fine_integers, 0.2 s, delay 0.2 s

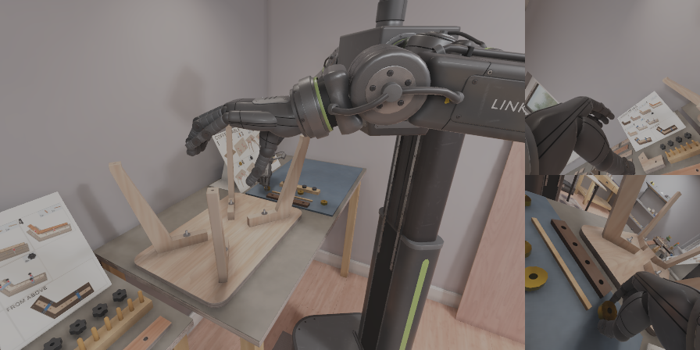R 299 -458 35, 0 0 -100, 27 96 0, 16, tips 13 19 104, 12 58 105, 6 37 56, -9 35 50, -18 34 46. L 419 381 479, 50 -15 -85, -81 26 -52, 67, tips 12 1 105, 17 -79 106, 3 -79 105, -11 -79 102, -23 -80 90. Base. Camera 394 726 605, -6 -92 -39, -100 7 -1
29945,-45789,3507,4267,31120,-5,1555,1277,1941,10410,1233,5781,10525,558,3731,5566,-867,3457,5003,-1772,3378,4555,41900,38136,47902,-16235,22170,-6194,6675,1231,58,10457,1746,-7867,10583,303,-7887,10508,-1080,-7884,10235,-2301,-8009,8976,0,0,0

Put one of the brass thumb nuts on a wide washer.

31779,-41470,10816,8180,30407,-688,0,1279,2641,10310,1333,5132,10425,557,3741,5544,-842,3437,5002,-1725,3379,4560,41857,38130,47925,-16228,22170,-6190,6685,1246,95,10456,1741,-7915,10576,299,-7890,10503,-1076,-7878,10228,-2312,-7974,8988,-7,-1,-1
